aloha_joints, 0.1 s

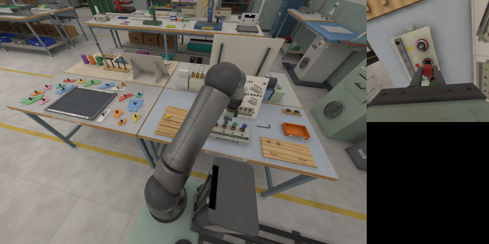R joints 115 41 1 92 -1 46 -102, -189 -517 93, 0 0 -100, -19 -98 0, 27. Torso joints 508. Base. Camera -48 75 735, 16 -62 -77, -97 -25 0
[2.005, 0.722, 0.022, 1.613, -0.016, 0.805, -1.787, 0.24, 0.508, 0.000, 0.000, 0.000]

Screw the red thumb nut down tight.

[1.918, 0.723, -0.100, 1.615, 0.095, 0.806, -1.389, 0.18, 0.508, 0.000, 0.000, 0.000]
